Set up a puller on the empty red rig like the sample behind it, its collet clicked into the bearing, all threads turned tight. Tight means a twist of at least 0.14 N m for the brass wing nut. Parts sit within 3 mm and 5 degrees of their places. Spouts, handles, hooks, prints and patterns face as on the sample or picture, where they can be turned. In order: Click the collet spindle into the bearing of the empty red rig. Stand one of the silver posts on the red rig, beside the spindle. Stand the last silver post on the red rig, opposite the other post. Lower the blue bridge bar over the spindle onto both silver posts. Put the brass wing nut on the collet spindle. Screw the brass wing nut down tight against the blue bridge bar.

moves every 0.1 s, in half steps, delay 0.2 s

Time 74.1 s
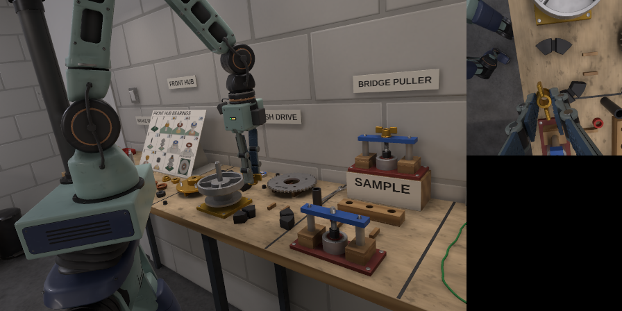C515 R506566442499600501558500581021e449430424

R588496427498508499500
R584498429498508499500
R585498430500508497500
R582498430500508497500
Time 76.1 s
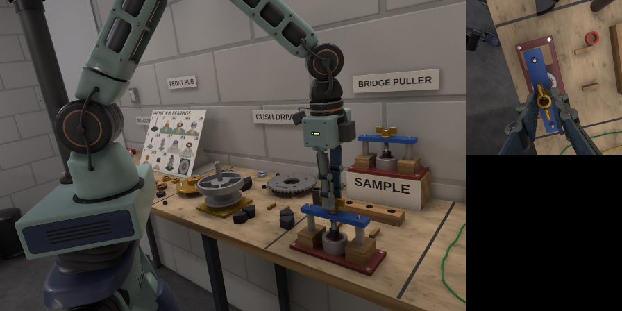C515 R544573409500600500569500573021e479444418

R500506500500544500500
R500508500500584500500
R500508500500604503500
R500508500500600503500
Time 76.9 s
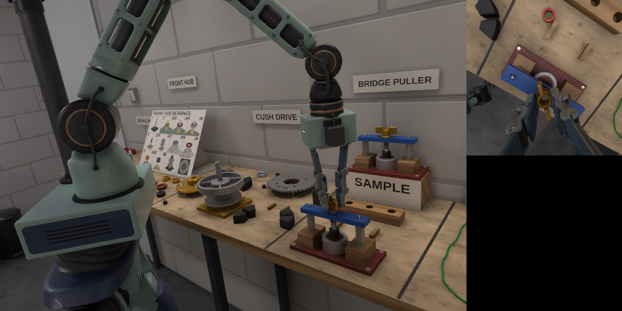C515 R544573409501600500600499503021e480445424

R500508500500502500535
hold
hold
hold
hold
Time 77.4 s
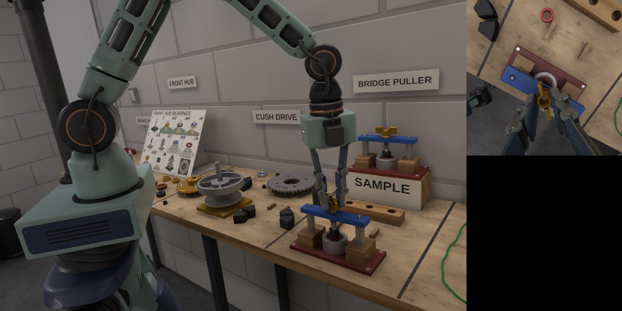C515 R544573409501600500600499502021e480445424

hold
R500498500
hold
hold
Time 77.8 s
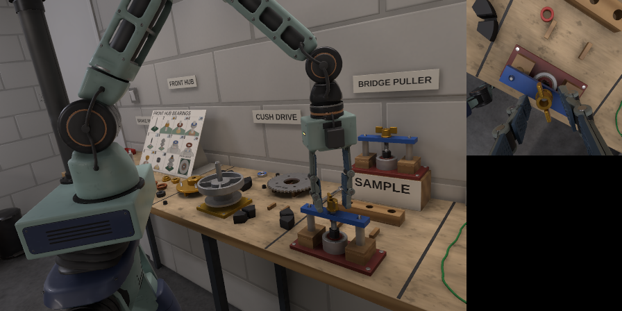C515 R544575409500600500600500502053e480446424

hold
R493496487500496500500
R479490462500492500500
R467488452500488500500
R457494460500488500500
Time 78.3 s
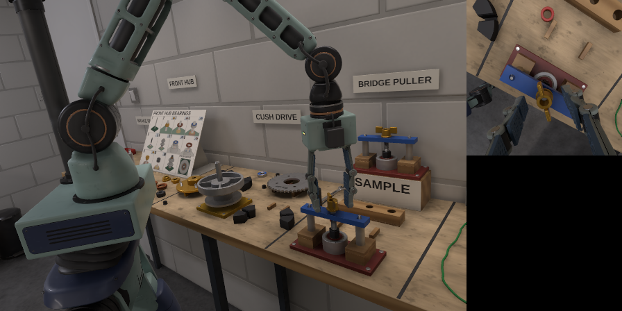C515 R544574408500600500600500503056e480445424

R457500483499488502500
R453502503499488502500
R459500526499488502500
R469500542499488502500
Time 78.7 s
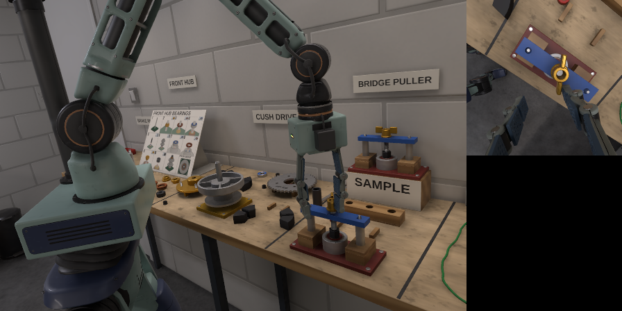C515 R536573400501600500599499512056e475442419

R487502551499488502500
R506500553500488500500
R524500543502488501500
R538500526502488501500
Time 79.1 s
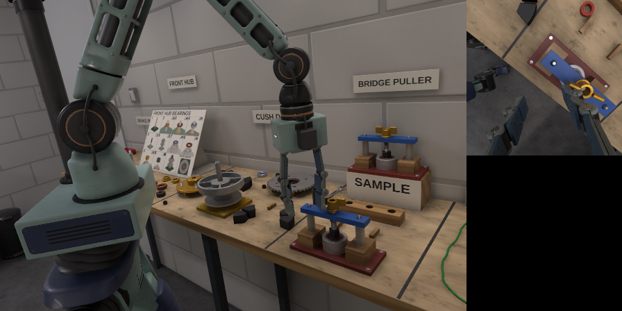C515 R529573408500600499598500521056e470439422

R547502505500488500500
R551502482501488498500
R543500463501488498500
R530500447501488498500
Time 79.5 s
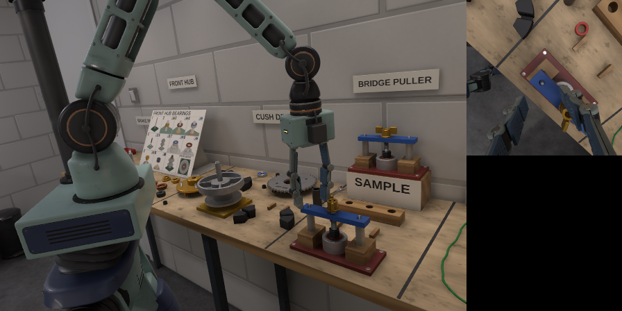C515 R536573414500600499596500529055e474442424

R514500442501488498500
R495500442500488500500
R475500454498488499500
R460500470498488499500
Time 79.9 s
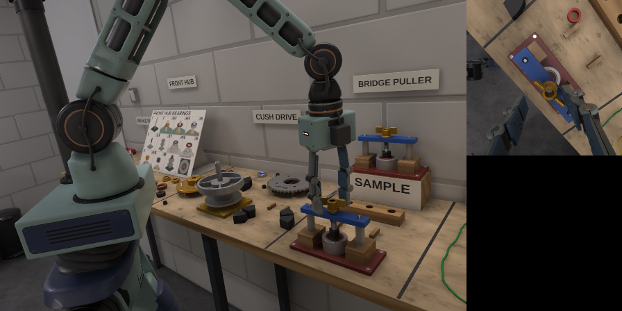C515 R543573404500600500592500538056e479444419

R454500493500490500500
R452502515499488502500
R459500534499488502500
R474500548500488500500
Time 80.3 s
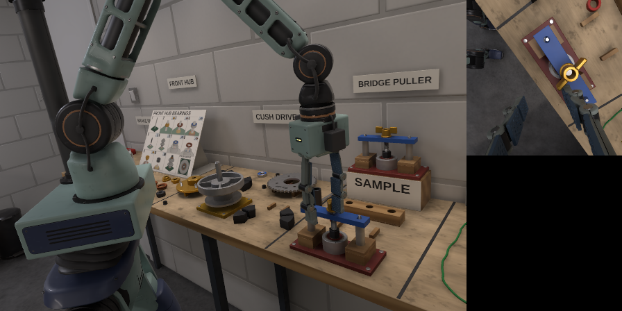C515 R536573398501600500589499546056e475442415

R494500552500488500500
R512500549500488503500
R531502535502488501500
R546502517500488500500
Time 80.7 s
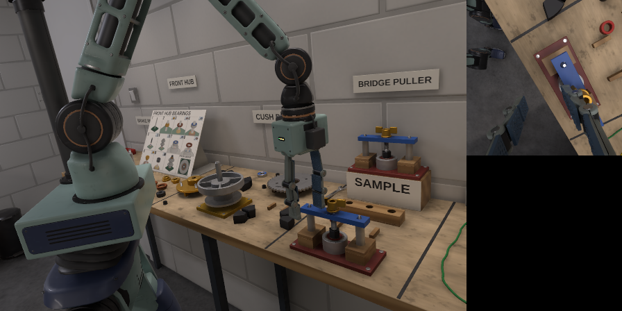C515 R530573406501600500584499554056e471439418

R553500494500488500500
R554500474500488500500
R544500458501488498500
R531500446501488498500
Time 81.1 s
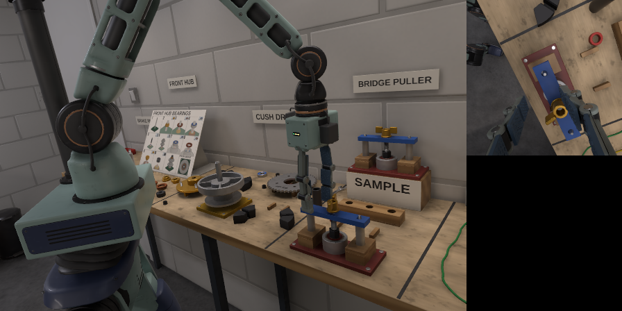C515 R538573410500600499579501561055e476442420

R509500445501488498500
R488502451500488497500
R471500463498488499500
R455500482500488500500
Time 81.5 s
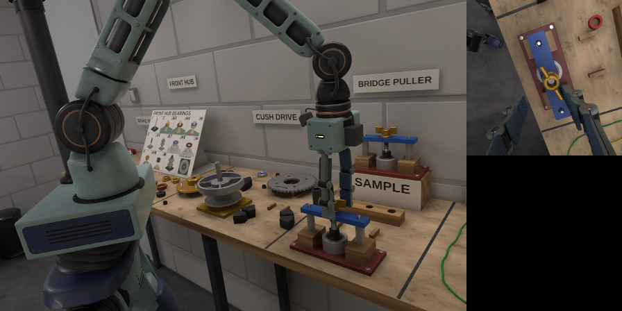C515 R545573401499600500573500568056e480445415

R449500502500488500500
R451500522499488502500
R463500537499488502500
R479500548500488500500
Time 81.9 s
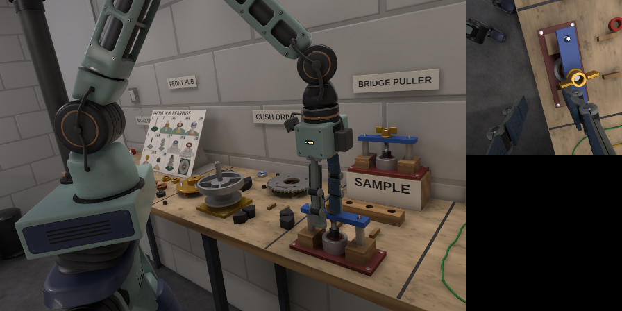C515 R537573396501600500567499575056e475442412

R502500548500488500500
R522502543499488502500
R540502527502488501500
R555502509502488501500
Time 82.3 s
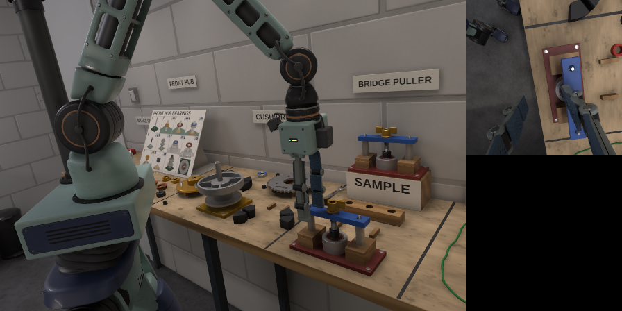C515 R532573405501600500560500580056e472440415

R558500488500488500500
R553500473501488498500
R542500457501488498500
R522500448501490498500
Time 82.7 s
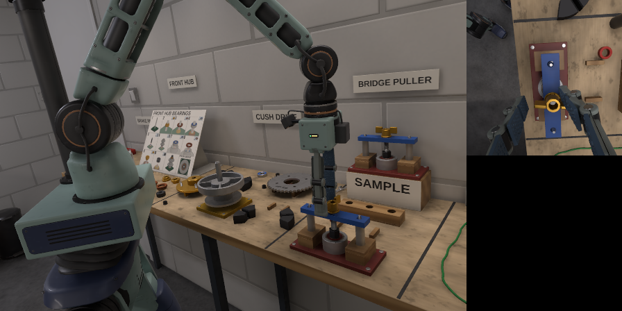C515 R542574408499600500552501585055e478444416

R499500450500490497500
R478500457498488499500
R461500471498488499500
R451500491498488499500
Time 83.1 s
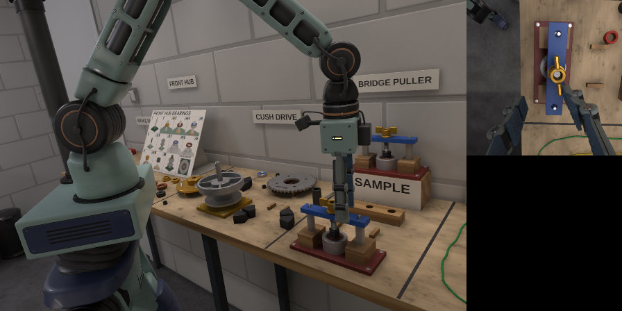C515 R547574398500600501544499590056e481446410

R447500511499488502500
R452500528499488502500
R470502540500488500500
R491500546502488501500
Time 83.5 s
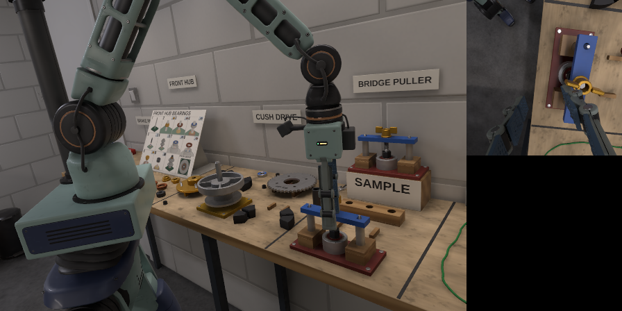C515 R538574395501600500536500593056e476442409

R513500544500488503500
R534500538499488502500
R551500523500488500500
R559502507501486498500
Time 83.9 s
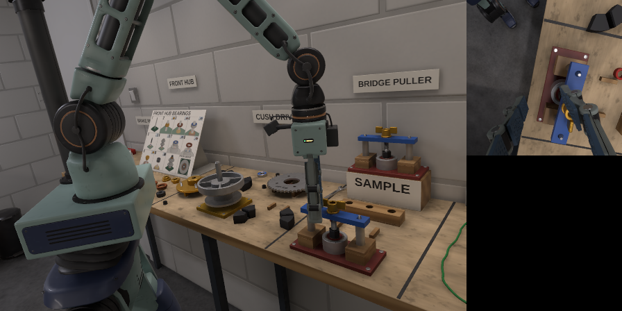C515 R535574404500600500528500596055e474441412

R559500484501488498500
R549500468501488498500
R531500468500492500500
R512500482500496500500
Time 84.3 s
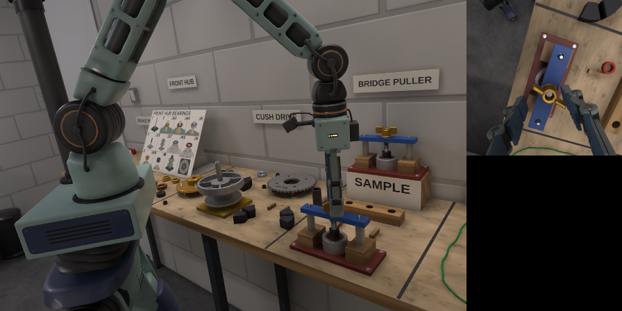C515 R546574406500600500518500598056e481446412

R496502505
R481504520
R472504531
R472502534
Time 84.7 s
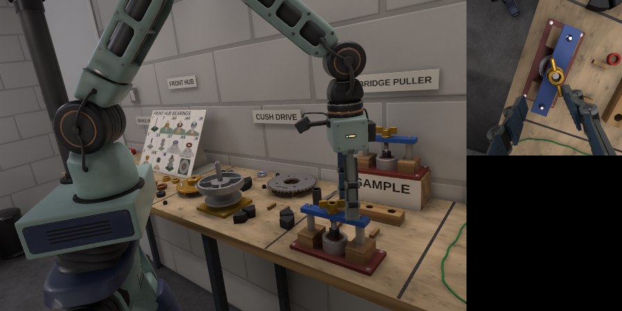C515 R550574402500600500514500599056e483448410

R477504528
R487502513
hold
hold
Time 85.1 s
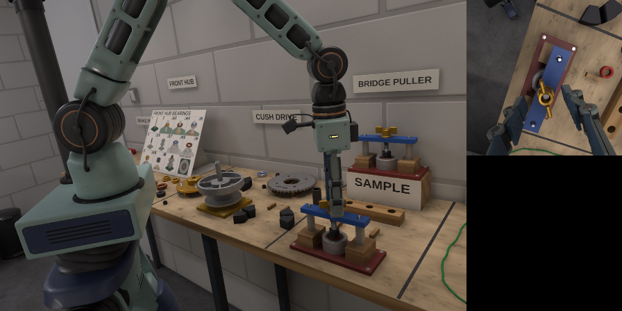C515 R544575409500600500514500599056e480445413

hold
hold
R500500500500500500460
R500500500500500500460
R500500500500500500460
